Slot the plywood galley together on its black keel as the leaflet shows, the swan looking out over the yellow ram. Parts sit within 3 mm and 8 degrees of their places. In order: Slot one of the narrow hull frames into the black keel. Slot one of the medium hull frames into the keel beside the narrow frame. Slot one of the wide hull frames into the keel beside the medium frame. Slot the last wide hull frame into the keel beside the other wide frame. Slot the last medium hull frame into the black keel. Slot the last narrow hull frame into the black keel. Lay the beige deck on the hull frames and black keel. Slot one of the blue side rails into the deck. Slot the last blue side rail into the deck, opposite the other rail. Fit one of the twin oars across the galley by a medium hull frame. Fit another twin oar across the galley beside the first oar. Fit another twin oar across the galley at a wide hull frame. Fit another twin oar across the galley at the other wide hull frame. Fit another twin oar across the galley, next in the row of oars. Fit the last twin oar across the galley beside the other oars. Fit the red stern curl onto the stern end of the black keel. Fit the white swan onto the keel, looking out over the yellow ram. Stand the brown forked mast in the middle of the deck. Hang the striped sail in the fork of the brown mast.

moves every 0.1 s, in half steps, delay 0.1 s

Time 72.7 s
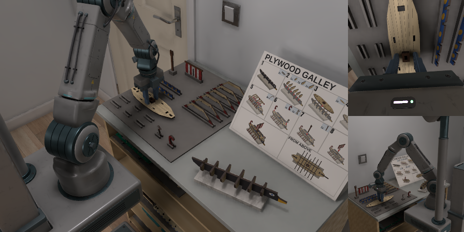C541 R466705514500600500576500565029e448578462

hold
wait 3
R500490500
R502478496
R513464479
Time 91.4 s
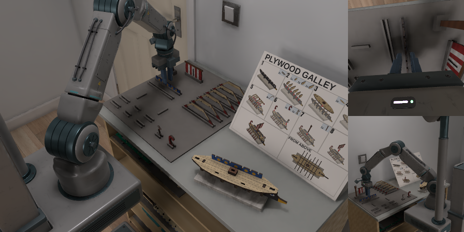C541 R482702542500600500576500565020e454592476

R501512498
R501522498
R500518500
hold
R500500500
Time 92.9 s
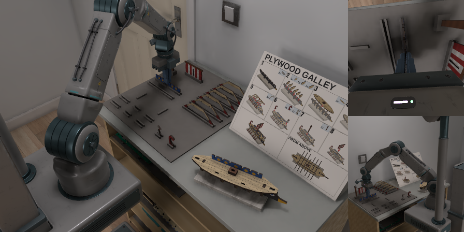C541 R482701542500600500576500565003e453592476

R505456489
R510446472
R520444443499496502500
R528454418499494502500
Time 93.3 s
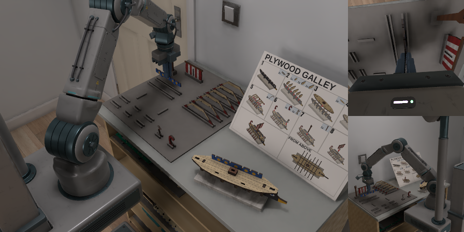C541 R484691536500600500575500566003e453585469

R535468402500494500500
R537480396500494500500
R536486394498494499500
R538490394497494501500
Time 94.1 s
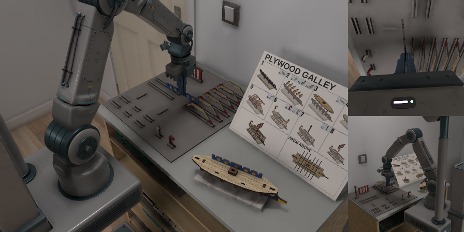C541 R499684494499600500568500573003e454570443

R538490394498494499500
R538490394500492500500
R535490395500492500500
R535490395497494501500
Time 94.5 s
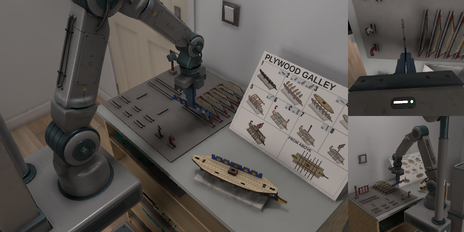C541 R507682472500600500564500577003e453566432

R535490395497494501500
R538490394500494500500
R536490394500494500500
R536490394498494499500
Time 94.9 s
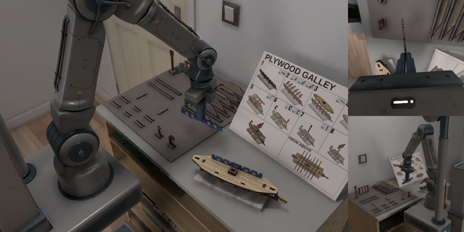C541 R514680451499600500561500579003e453564424

R537490396498492499500
R538490394498492499500
R538490394499494502500e514500467
R536492394499494502500
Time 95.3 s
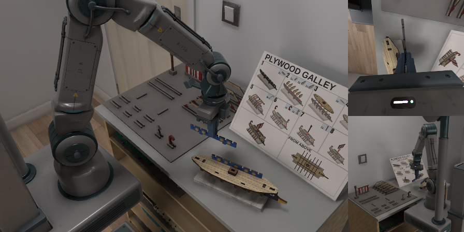C541 R522678429499600500557501582003e455564418

R535500395498494499500
R533514401498494499500
R530534419498494499500
R523548440
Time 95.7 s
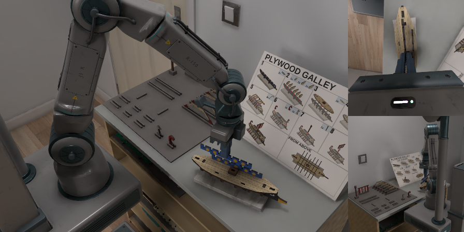C541 R529681409499600499553501585003e461566413

R511546468
R503534488
R500518500
R499508502
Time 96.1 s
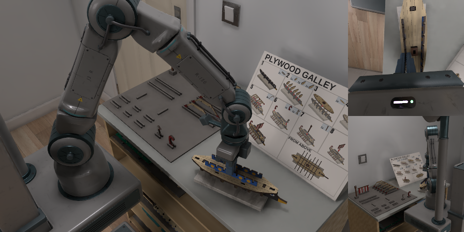C541 R530688405499600499553501585003e467568412

hold
hold
hold
R500504500502500501500
R500508500504500500500
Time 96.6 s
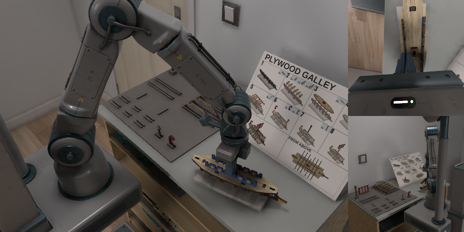C541 R530689405499600499553501585003e468569412

R500510500
R500508500
R499508502
R498508499
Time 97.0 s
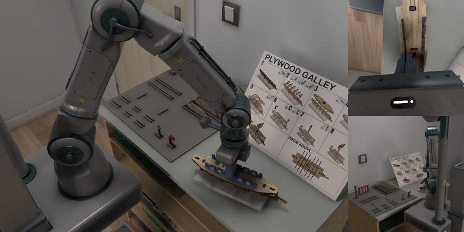C541 R530690405500600501553499585003e469569412

R498506499
hold
hold
R500500500500500500510
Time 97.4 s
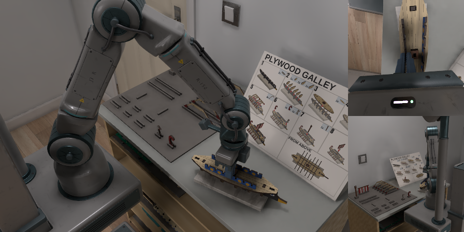C541 R530691405500600501553499585003e469569412

hold
hold
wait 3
R500490500
R498478504500500500507
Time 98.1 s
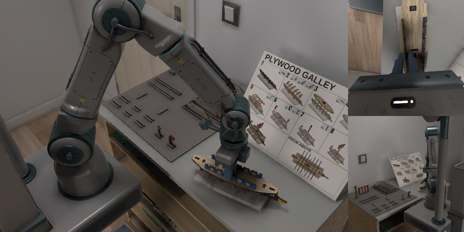C541 R530691405500600501553499585013e469569412

R496468520
R491468542500502500500
R487478573500506500500
R480488594500510500500
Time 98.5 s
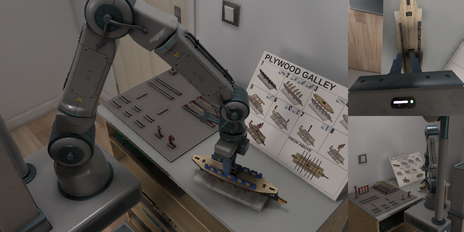C541 R529685411500600501554499584020e463567414

R478496604500512500500
R478500604500512500500
R478502604500510500500
R478504604500510500500
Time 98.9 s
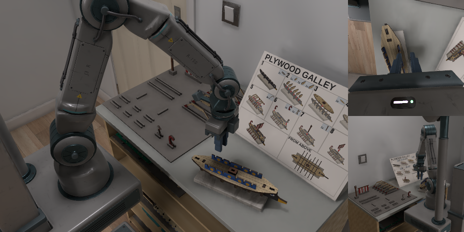C541 R525684432500600500560500580020e460566422

R478504604502510501500
R478504604502512501500
R480504604500512500500
R479504606500510500500
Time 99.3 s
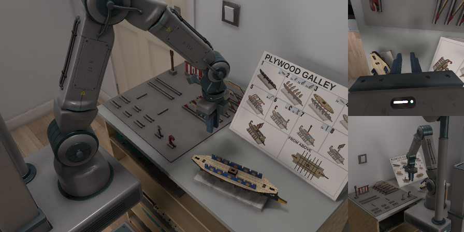C541 R520685453500600500566500575020e459567430

R477504605500510500500
R478506604502510501500
R479510602502510501500
R480514600500510500500
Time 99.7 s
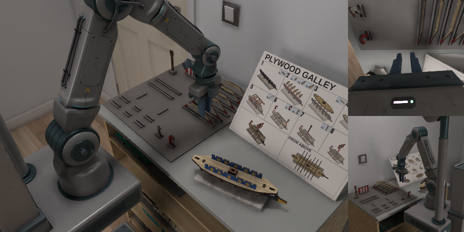C541 R515686475500600500572500570020e460571440

R481522587500510500500e511524546
R485532567
R493534538
R497528516
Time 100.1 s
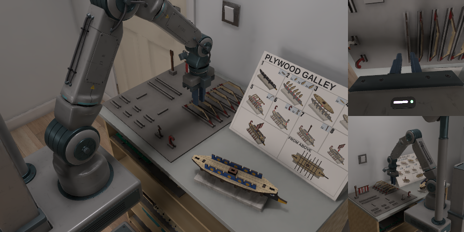C541 R512692491499600500575501566020e462575448

R499516502
R501506498500502500500
hold
hold
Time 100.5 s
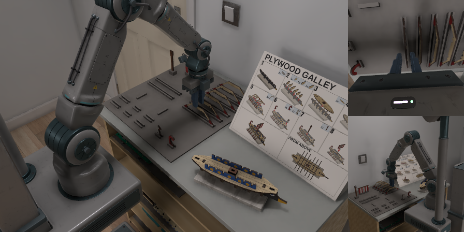C541 R512695492499600500576501565020e463576449

R500508500
R500518500
R498524499
R498522499
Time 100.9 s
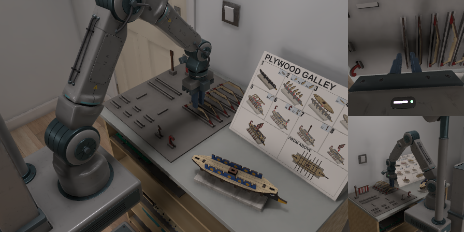C541 R512697492499600500576501565020e464577451

R500512500
hold
R500500500
R500500500501500498480
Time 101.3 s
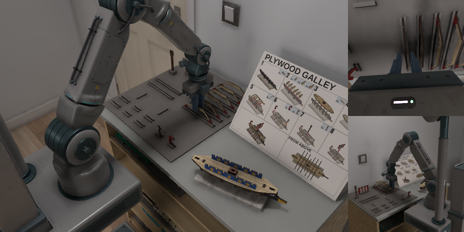C541 R512699492499600500576501565020e465578451

hold
hold
hold
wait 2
R500490500
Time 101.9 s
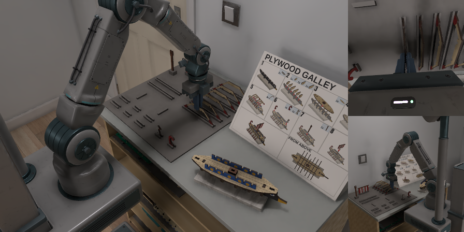C541 R512699492500600500576500565003e464578451

R500478500
R500470500
R502468496
R510462480500504500500
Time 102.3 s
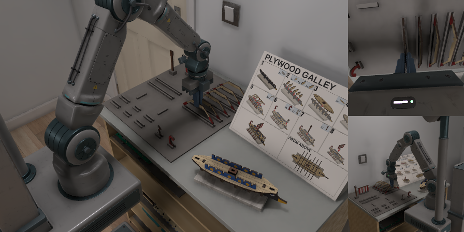C541 R512694492500600500576500565003e462576449

R524456458499512502500
R539458434501524503500
R548466416499534502500
R552474407500538500500
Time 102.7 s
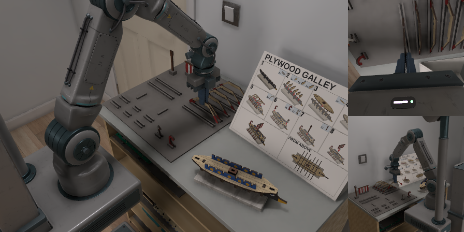C541 R519686480499600500585501553003e461572442

R553476405500540500500
R552478402500540500500
R550478402500540500500
R548478401498540499500
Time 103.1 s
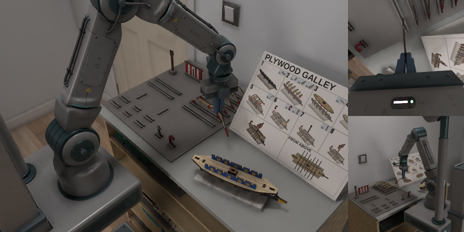C541 R530681460499600501596500527003e463570435

R544478399498540499500
R538480399499540502500
R534480397500540500500
R532478394500540500500
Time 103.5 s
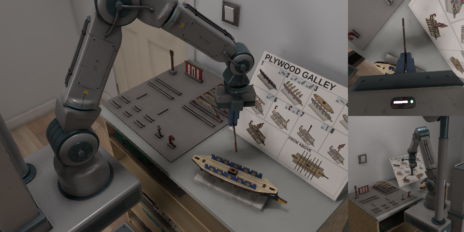C541 R538677439499600501600501498003e465570430

R530478393500540500500
R527482394499540502500
R525488393497538501500
R524504397498538499500e528510470
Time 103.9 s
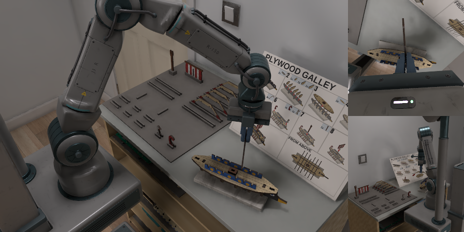C541 R544673417499600501595502470003e469570424

R521526403500538500500
R516554426500534500500
R510568454500526500500
R504562480498514499500
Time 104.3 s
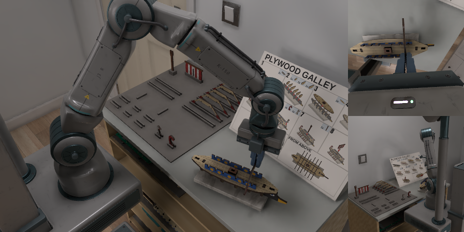C541 R547682402498600501585502448003e477575420

R501542492
R500522500
hold
hold
